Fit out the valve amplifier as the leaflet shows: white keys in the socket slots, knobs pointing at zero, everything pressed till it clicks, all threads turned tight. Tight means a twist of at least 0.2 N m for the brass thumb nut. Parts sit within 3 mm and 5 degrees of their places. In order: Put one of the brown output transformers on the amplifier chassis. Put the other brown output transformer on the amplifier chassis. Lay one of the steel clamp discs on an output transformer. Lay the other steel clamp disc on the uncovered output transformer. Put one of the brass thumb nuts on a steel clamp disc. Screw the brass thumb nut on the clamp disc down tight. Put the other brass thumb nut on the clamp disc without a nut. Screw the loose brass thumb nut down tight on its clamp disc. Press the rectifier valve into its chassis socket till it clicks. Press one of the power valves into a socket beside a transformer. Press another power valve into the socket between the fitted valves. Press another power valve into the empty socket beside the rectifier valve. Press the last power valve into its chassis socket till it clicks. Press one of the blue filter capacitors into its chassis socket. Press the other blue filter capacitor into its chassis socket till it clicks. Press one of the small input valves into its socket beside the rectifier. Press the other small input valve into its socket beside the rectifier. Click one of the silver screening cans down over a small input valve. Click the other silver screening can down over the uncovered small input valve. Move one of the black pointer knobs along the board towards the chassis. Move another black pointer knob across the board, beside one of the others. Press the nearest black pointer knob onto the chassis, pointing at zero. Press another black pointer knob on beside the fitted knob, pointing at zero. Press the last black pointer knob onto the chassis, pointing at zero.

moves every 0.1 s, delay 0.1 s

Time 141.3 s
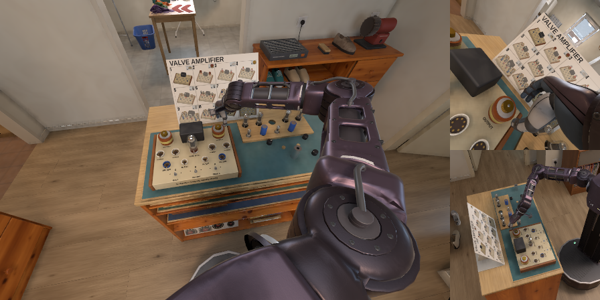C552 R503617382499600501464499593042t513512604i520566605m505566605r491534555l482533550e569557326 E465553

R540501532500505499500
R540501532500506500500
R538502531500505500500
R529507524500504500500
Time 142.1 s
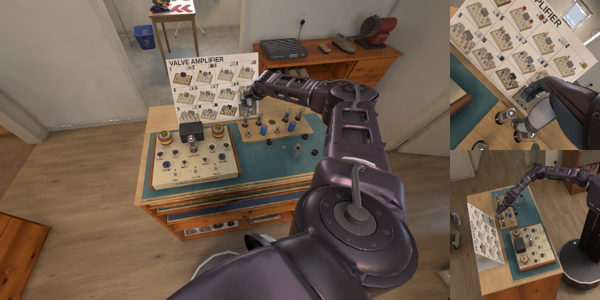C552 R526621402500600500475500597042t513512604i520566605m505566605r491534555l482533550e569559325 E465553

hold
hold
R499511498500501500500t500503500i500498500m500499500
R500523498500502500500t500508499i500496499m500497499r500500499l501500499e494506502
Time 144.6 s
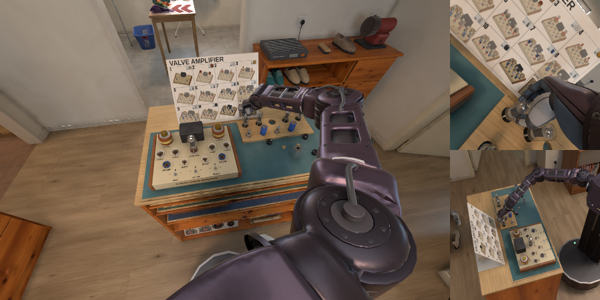C552 R526632402500600500477500597022t513521604i520555606m505556605r492534550l482533546e566562326 E465553

R500462498
R500451498
R495445496r500501499l500501499
R488446493500498500500
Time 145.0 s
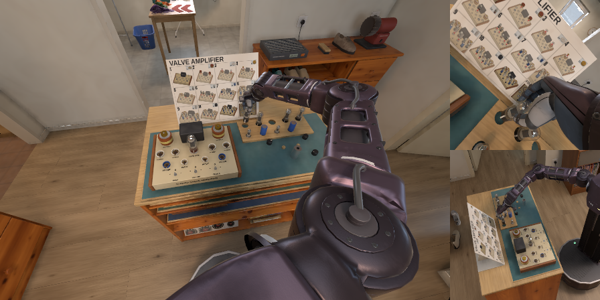C552 R526616402500600500477500597022t513521604i520555606m505556605r492534549l482534544e570556325 E465553

R477457486500495500500
R464473479500493500500
R455487474500491500500r500501499l500500499
R451495472499490500500e487496508
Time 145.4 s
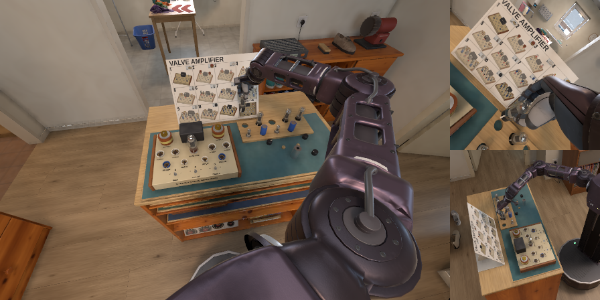C552 R516601396500600501470499595022t513521604i520555606m505556605r492535548l482535543e570553325 E465553

R450499471499490500500
R451500471500490500500
R451501471500490500500
R451500471500490500500
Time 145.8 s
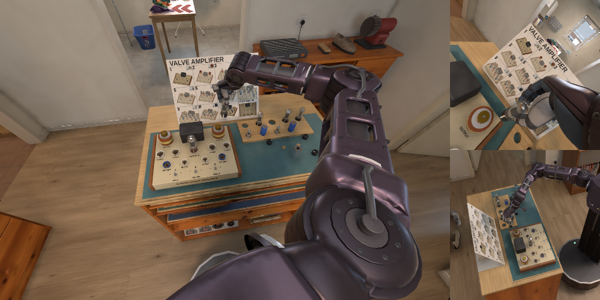C552 R496601385500600501457500590022t513521604i520555606m505556605r492535547l482535542e563553329 E465553

R450500471500490500500e475499510
R451500471500490501500
R451500471499490501500
R451500471499491500500
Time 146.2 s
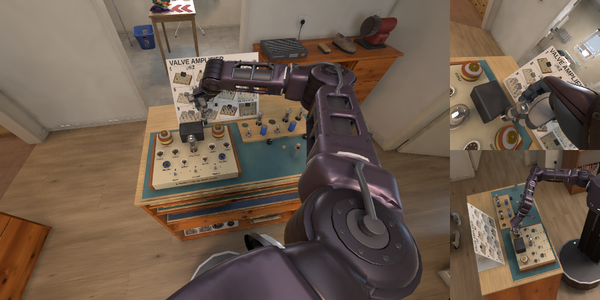C552 R475601373500600501444499583022t513521604i520555606m505556605r492535547l482535542e552552333 E465553

R451500471500491500500
R451499471500490500500
R452500471500490500500e462498504
R451501471500490500500
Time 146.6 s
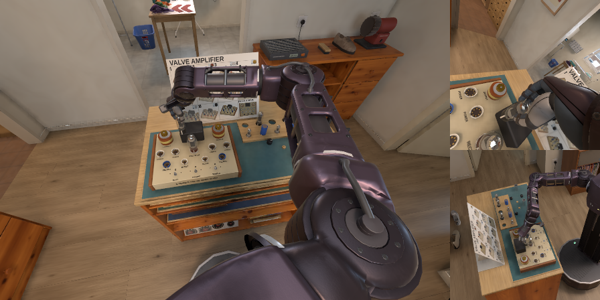C552 R456601362500600500434500575022t513521604i520555606m505556605r492535547l482535542e536553336 E465553

R454508473501491501500
R460521476500492501500
R471530482500494500500
R486532490
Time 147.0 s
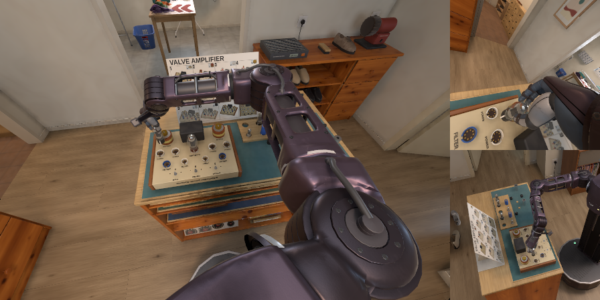C552 R438607352500600500425500566022t513521604i520555606m505556605r492535547l482535542e522557335 E465553

R496524496
R500512498501499501500
hold
hold
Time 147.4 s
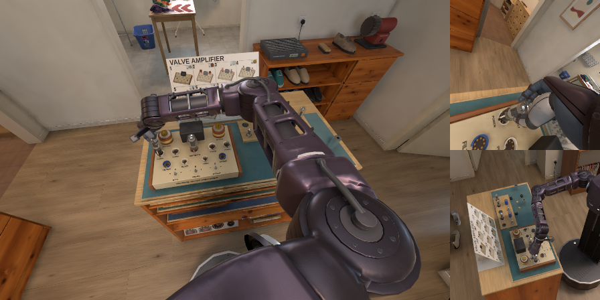C552 R436615351500600500423500564022t513521604i520555606m505556605r492535547l482535542e521561334 E465553

hold
R501501499500502499500
R502502500
R501504499
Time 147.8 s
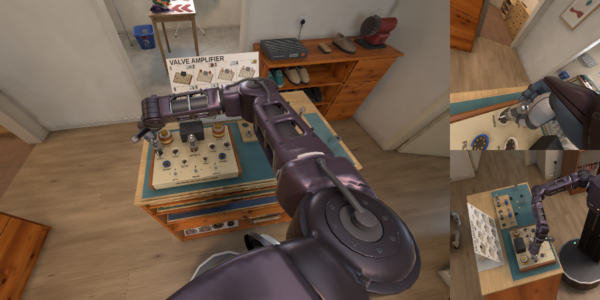C552 R436616351501600500425500566022t513521604i520555606m505556605r492535547l482535542e521561334 E465553

R500506499
R500508499
R500507499
R500504499
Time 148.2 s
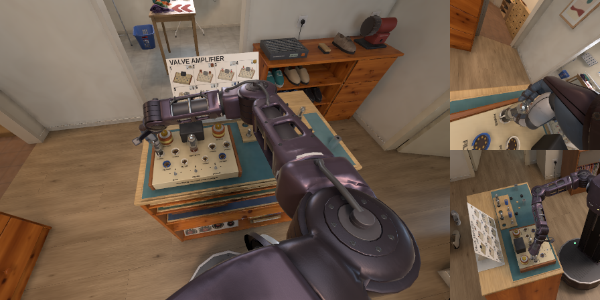C552 R436619351501600500424500566022t513521604i520555606m505556605r492535547l482535542e521563334 E465553

R500501498
hold
hold
R500501499500501499500
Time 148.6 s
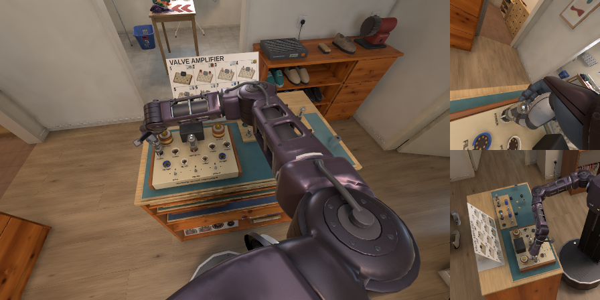C552 R436619351501600500424500566022t513521604i520555606m505556605r492535547l482535542e521563334 E465553

hold
hold
Rt502525491i498486496m500489495l500500501
R500501499500501500500t503533486i497482494m500485493
R500505499t503534485i497482493
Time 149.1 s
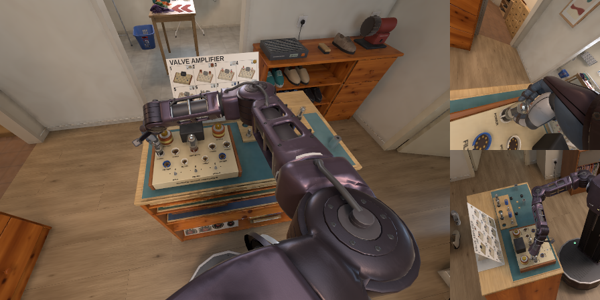C552 R436619351501600500425501567021t512522604i520554606m505556605r492535547l481535543e520563334 E465553

R500509498t504534485i497481493m500484493e498502499
R500514498r499501500l501500500
R500517499
R500517499
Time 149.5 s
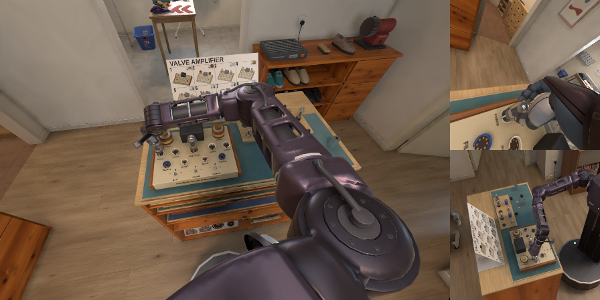C552 R436621352500600501426499567020t512522604i522554606m506556605r491536547l482535543e519564335 E465553

R500516499
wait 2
R500506499t504529489i496484495m498486495r500500499l500500499
R500498499t503525491i496486495m498488496
R499497499t503522493i497487496m499489496
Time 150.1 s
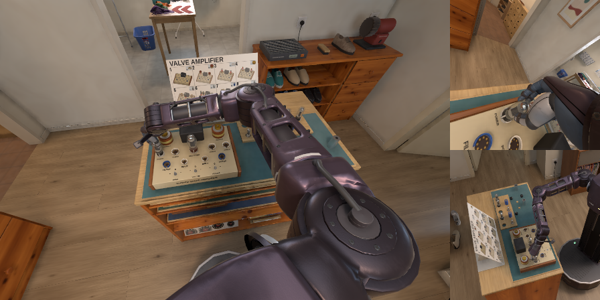C552 R436620352501600501426500567020t512522604i521554606m505556605r491536547l482535543e520563335 E465553

Rt503521494i498487496m500491497
R500498499t503520494i498488496m500492497
Rt502519494i498489496
hold
Rt501510498i499495499m500496499
R500499499t500500501i500500501m501500500
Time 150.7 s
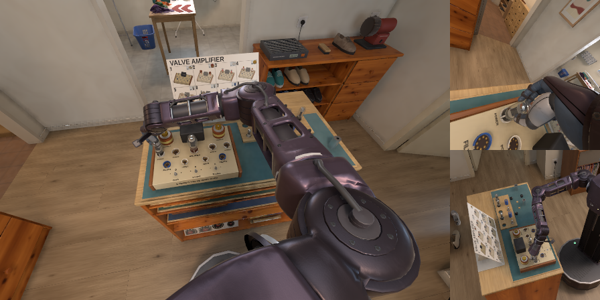C552 R436620351501600500426501567024t512520605i521555606m505557606r491536547l482535542e520563334 E465553

R500500499t500498500i500502500m500502500
Rt500496500i500504500m500504500
Rt500493499i500510499m500509500r500500501l500500501
Ri499510499m500507500r500498505l501498504
Rt501498500i499505500m500503500r500499504l500499503
R499498498i499501500r500499506l501499505
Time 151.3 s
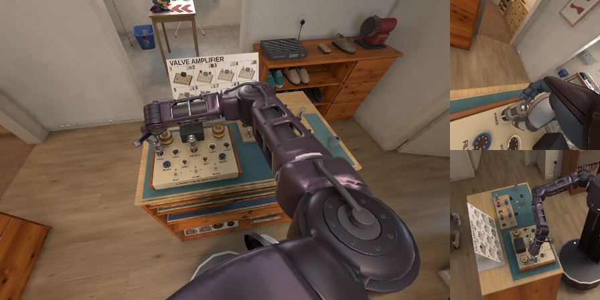C552 R436620351501600500426501567039t512513604i521565605m505564605r491535549l482534545e520563334 E465553

R499490498i499499500
R500480498r500499504l501499503
R500471498i500499500r500500502
R500466498r500500501l500500501e502479503
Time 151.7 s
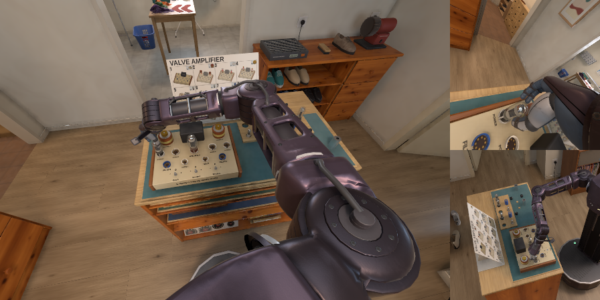C552 R436615351501600500426501567037t513514605i520564605m505564605r491534554l482533549e521560334 E465553

R500470499r500500501l500500501
R500476499
R499487499
R499495498
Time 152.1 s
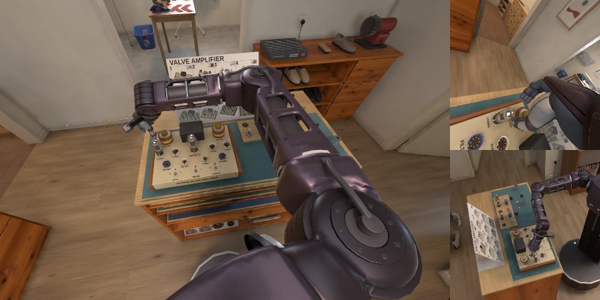C552 R436603351501600501426500567037t513514605i520564606m505564605r491534555l482533550e521554335 E465553

hold
hold
hold
R500500499 B499498500
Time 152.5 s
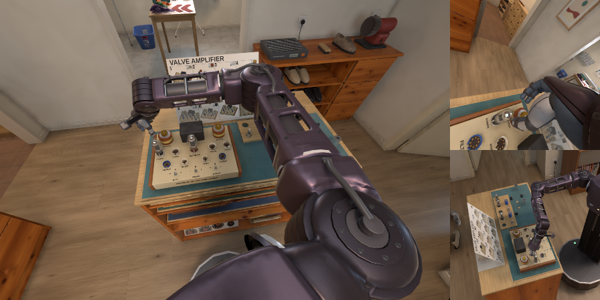C552 R436603351501600500426501567037t513514605i520564606m505564605r491534556l482533550e521553335 E465553

B498492500
B495483500
B493474500
B490466501
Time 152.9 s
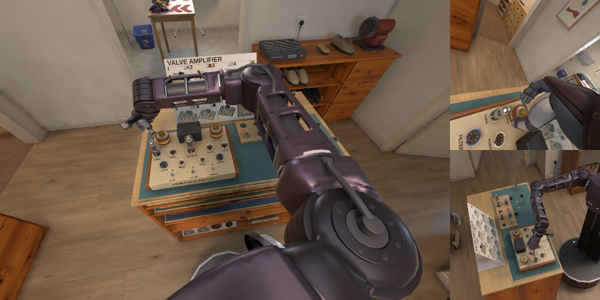C552 R437603351502600500426501567037t513514605i520564606m505564605r491534556l482533550e522554335 E465553

B488459501
B486452501
R501499499 B485447500
B484444500
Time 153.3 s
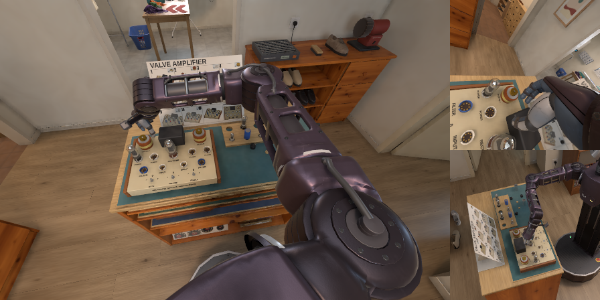C552 R437603351501600500426501567037t513514605i520564606m505564605r491534556l482533550e522554335 E465553

B483441501
B483440501
B483439501
B483441500
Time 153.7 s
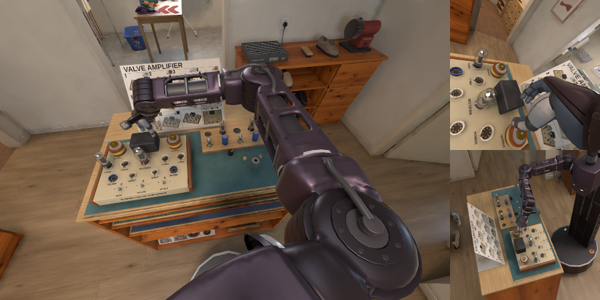C552 R436603351501600500426501567037t513514605i520564606m505564605r491534556l482533550e521554335 E465553

B483443500
B485448501
B487453501
B488459500
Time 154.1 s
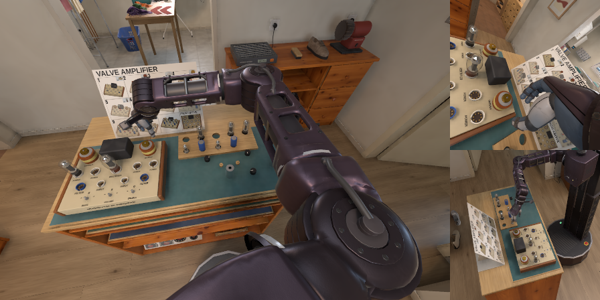C552 R436603351501600500426501567037t513514605i520564606m505564605r491534556l482533550e520554335 E465553

B490467500
B493475500
B495483500
B497492500
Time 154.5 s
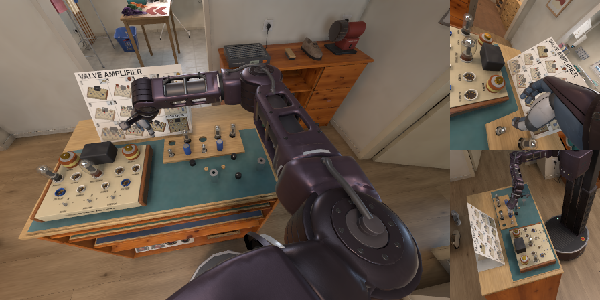C552 R436603351501600500426501567037t513514605i520564606m505564605r491534556l482533550e520554335 E465553

hold
hold
E504500
E523499
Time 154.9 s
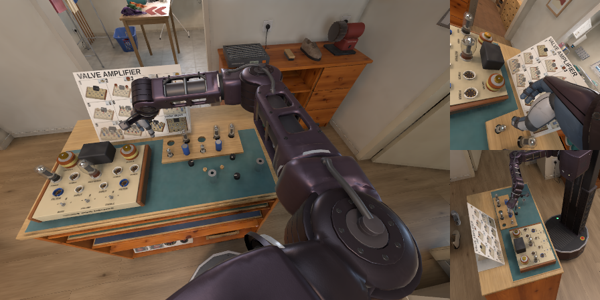C552 R437603351501600500426501567037t513514605i520564606m505564605r491534556l482533550e522554335 E466553

E554499
E587499
E608498
E613498
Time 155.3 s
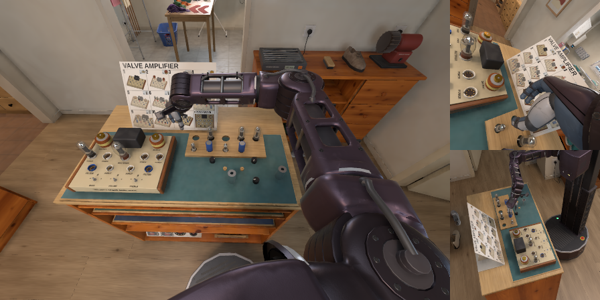C552 R476603365501600500450501586037t513514605i520564606m505564605r491534556l482533550e552554324 E483552

E600498
E570499
hold
hold
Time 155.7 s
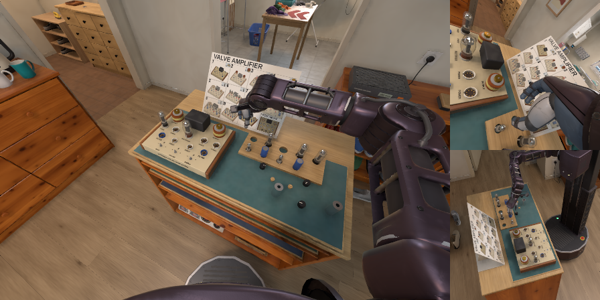C551 R524603365501600500483501599037t513514605i520564606m505564605r491534556l482533550e581554300 E504552

hold
hold
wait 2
R501500498i500501500m500501500
R512502496500496500500t500498500i500502500m500503500
